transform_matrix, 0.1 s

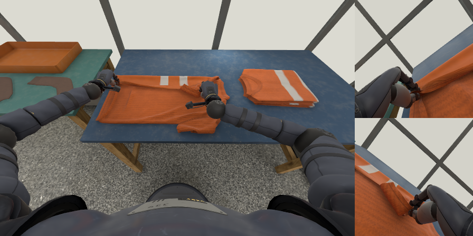R 624 -135 841, 58 0 -81, 81 0 58, 0, tips 14 38 124, 25 49 125, 6 50 125, -10 43 56, -22 42 51. L 730 360 832, 57 -1 -82, -82 1 -57, 0, tips 14 -34 125, 23 -48 125, 6 -49 126, -10 -43 56, -22 -42 51. Base. Head 0 55. Camera 123 0 1316, 57 0 -82, 0 -100 0
right matrix: 0.002 0.814 0.581 0.624 1.000 0.000 -0.004 -0.135 -0.003 0.581 -0.814 0.841; gripper: 0.000; thumb: 0.014 0.038 0.124; index: 0.025 0.049 0.125; middle: 0.006 0.050 0.125; ring: -0.010 0.043 0.056; little: -0.022 0.042 0.051
left matrix: -0.008 -0.821 0.571 0.730 -1.000 0.005 -0.007 0.360 0.003 -0.571 -0.821 0.832; gripper: 0.000; thumb: 0.014 -0.034 0.125; index: 0.023 -0.048 0.125; middle: 0.006 -0.049 0.126; ring: -0.010 -0.043 0.056; little: -0.022 -0.042 0.051
base: 0.000 0.000 0.000
head: -0.001 0.961

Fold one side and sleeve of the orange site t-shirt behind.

right matrix: 0.002 0.725 0.689 0.614 1.000 0.000 -0.004 -0.140 -0.003 0.689 -0.725 0.848; thumb: 0.019 0.073 0.107; index: 0.018 0.033 0.117; middle: 0.004 0.034 0.115; ring: -0.010 0.042 0.056; little: -0.021 0.041 0.051
left matrix: -0.009 -0.757 0.653 0.728 -1.000 0.005 -0.007 0.360 0.002 -0.653 -0.757 0.832; thumb: 0.019 -0.069 0.108; index: 0.018 -0.032 0.117; middle: 0.004 -0.031 0.115; ring: -0.010 -0.042 0.056; little: -0.021 -0.041 0.051
